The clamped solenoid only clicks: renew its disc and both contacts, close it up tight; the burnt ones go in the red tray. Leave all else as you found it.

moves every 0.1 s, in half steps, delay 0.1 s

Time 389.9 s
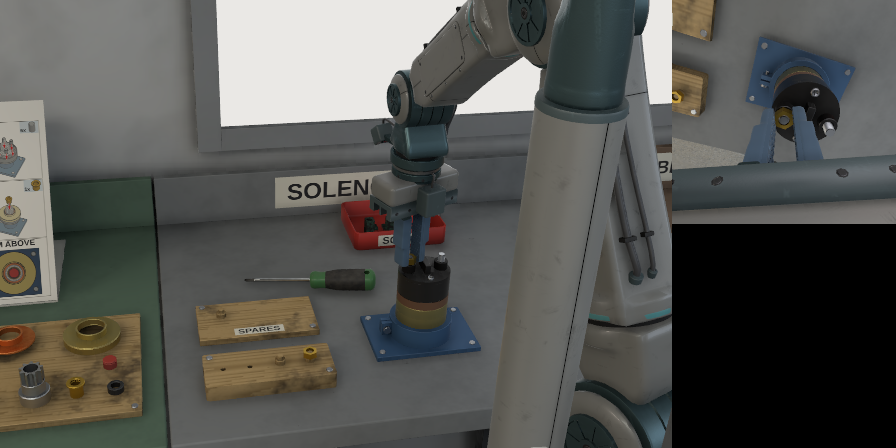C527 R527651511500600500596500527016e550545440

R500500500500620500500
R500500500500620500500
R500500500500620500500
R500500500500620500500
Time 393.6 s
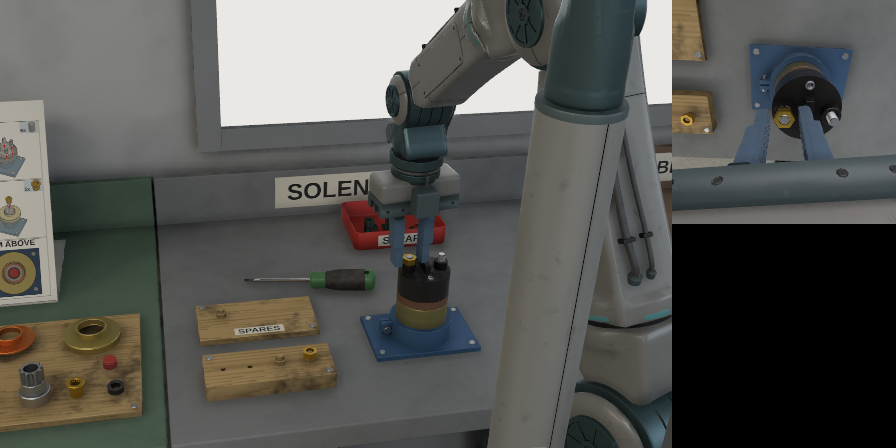C527 R527651510500600500585500552027e552545441

R500500500500380500500
R500500500500380500500
R500500500500380500500e509500505
R500500500500380500500
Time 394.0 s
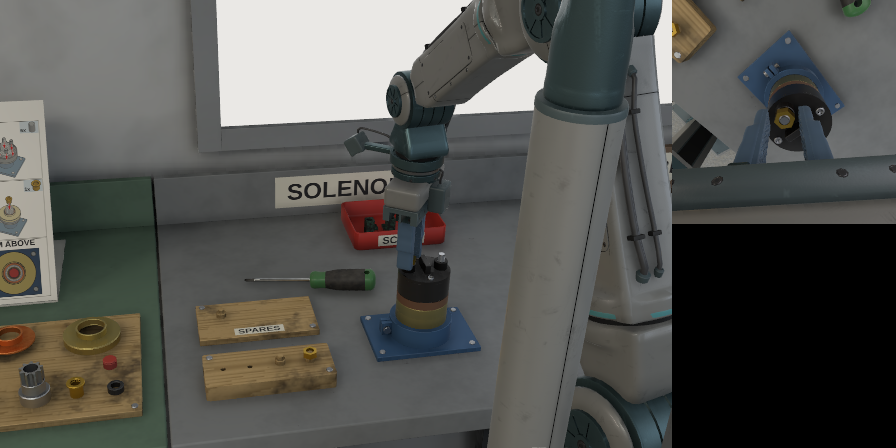C527 R527651510500600500519500598027e555545442

R500500500500380500500
R502500500500380500500
R502500500500380500500
R500500500500384500500
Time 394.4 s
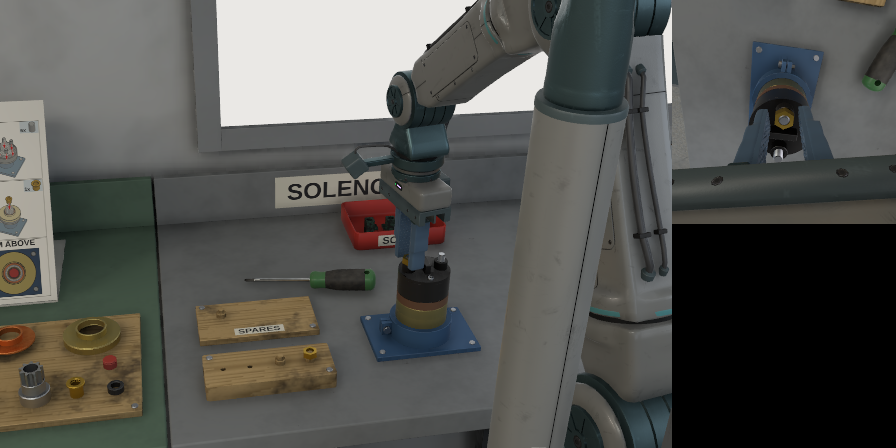C527 R527651510500600500432500574027e557545443

R500500500500394500500
R500500500500420500500
R500500500500458500500
hold
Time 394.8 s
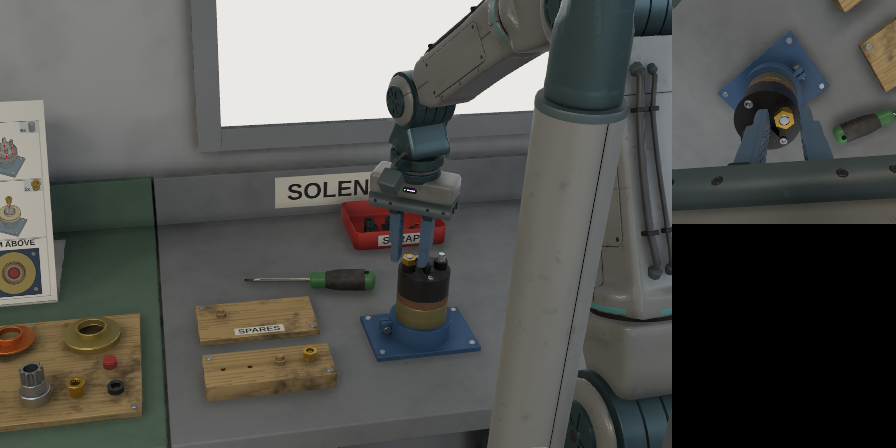C527 R527651510500600499404500528027e559545444

hold
R500500500500502500473
hold
hold
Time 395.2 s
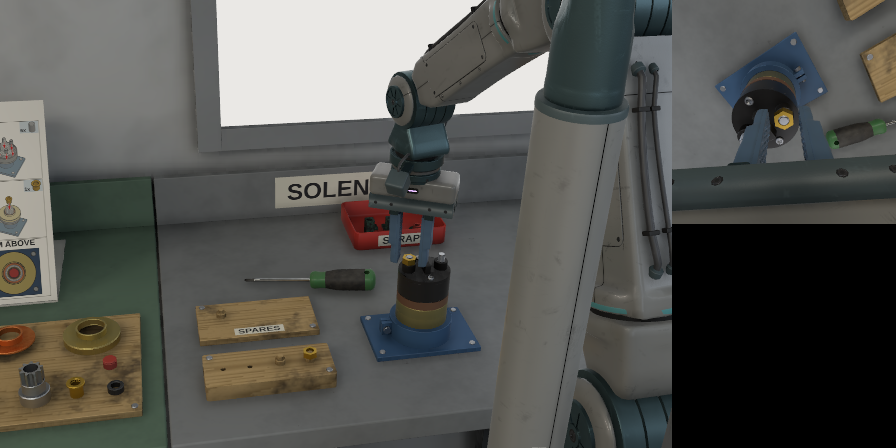C527 R527651510500600499404501526016e559545444

hold
R500500500500518500500
R500500500500548500500
R500500500500582500500
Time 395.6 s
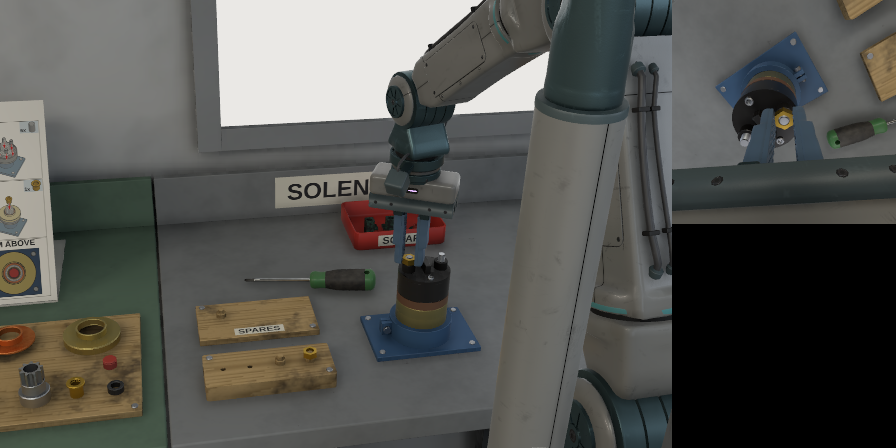C527 R527651510500600499408501540016e559545444

R500500500500604500500
R500500500500616500500
R500500500500620500500
R500500500500620500500e478500491
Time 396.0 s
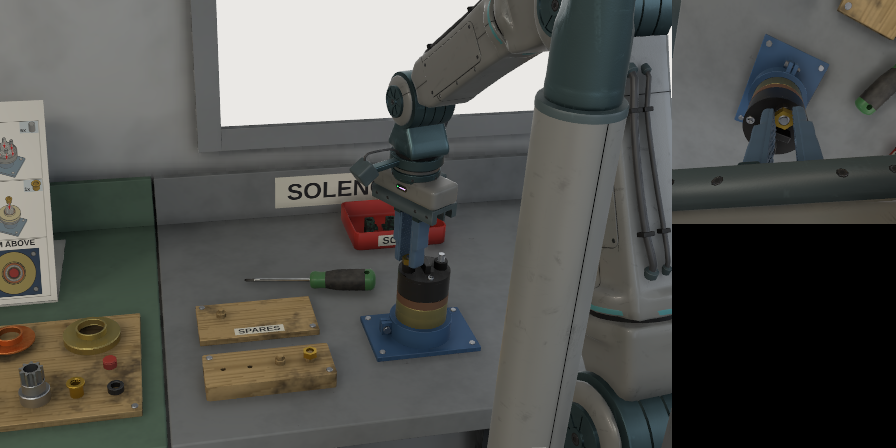C527 R527651510500600499461501592016e556545443

R500500500500620500500
R500500500500620500500
R500500500500620500500
R500500500500620500500
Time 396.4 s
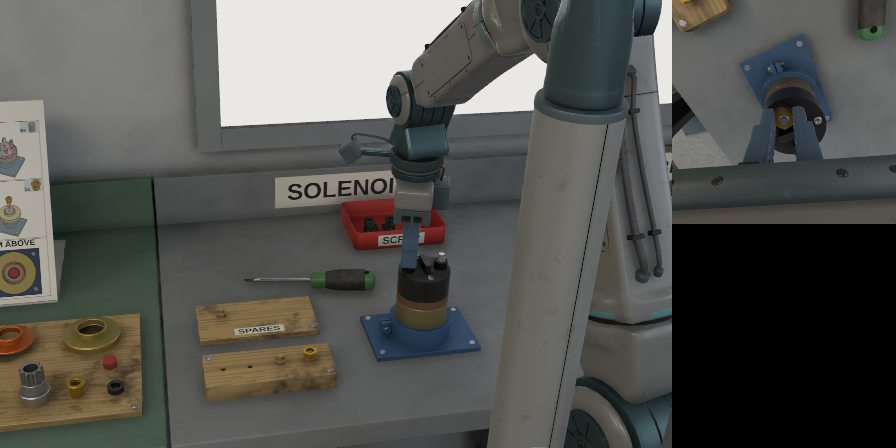C527 R527651510500600500532500595016e553545441

R500500500500620500500
R500500500500620500500
R500500498500620500500
R500500498500620500500
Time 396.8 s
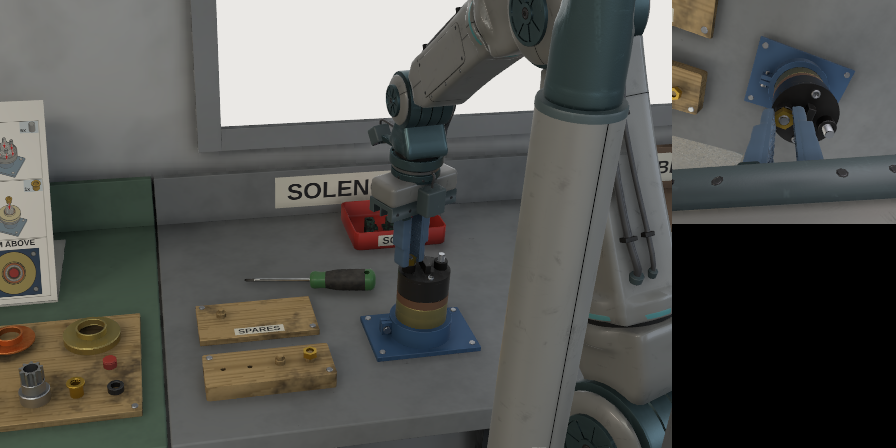C527 R527651511500600500591500541016e550545440

R500500498500622500500
R500500498500620502500
R500502498500620502500e476504491
R500502498500620502500
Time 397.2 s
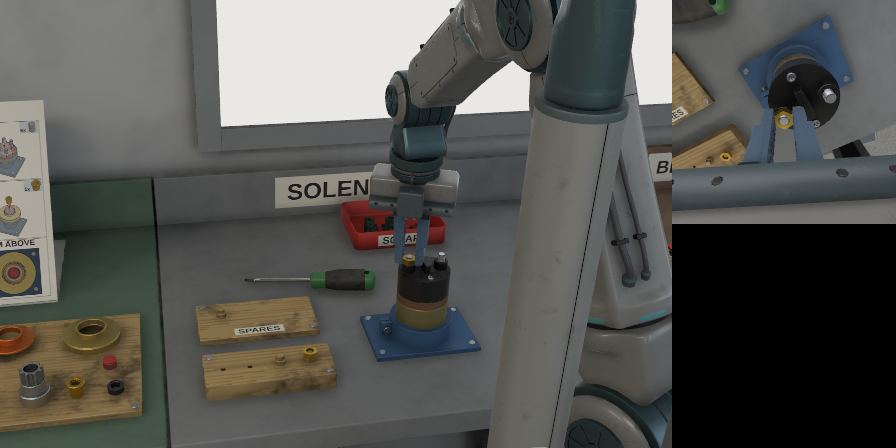C527 R527651511501600500592499460016e546546439

R500502498498622502500
R500502498500614502500
R498502498500600500500
R498502498500572500500
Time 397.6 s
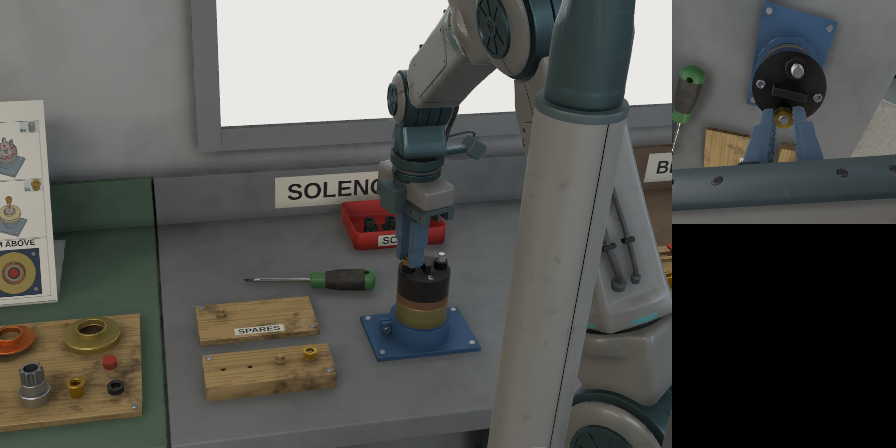C527 R527651511501600500528500404016e542547437

R498500498500538500500
hold
R500500500
hold
